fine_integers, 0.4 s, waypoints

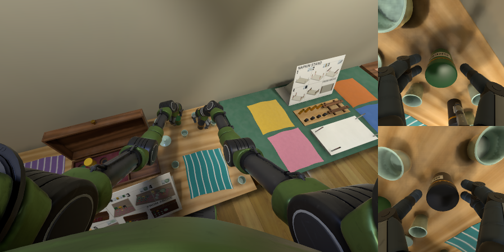R 644 -51 48, 0 0 -100, -41 -91 0, 68, tips 0 -43 145, 12 43 147, -12 43 147. L 673 117 48, 0 0 -100, 87 -49 0, 68, tips 0 43 145, 12 -42 146, -12 -42 146. Base. Head 3 60. Camera 102 4 963, 49 3 -87, 5 -100 0
64412,-5125,4826,30694,-6649,25,6834,0,-4286,14536,1152,4259,14662,-1152,4258,14662,67294,11698,4761,27120,15801,21,6805,0,4307,14538,1152,-4210,14628,-1152,-4207,14646,0,0,0,511,10508

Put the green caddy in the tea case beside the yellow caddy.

64475,-5111,4902,30693,-6651,20,6814,0,-4287,14541,1152,4255,14661,-1151,4255,14661,67239,11594,4827,27116,15802,10,6752,0,4280,14537,1152,-4176,14626,-1151,-4173,14644,0,-9,-3,523,10503
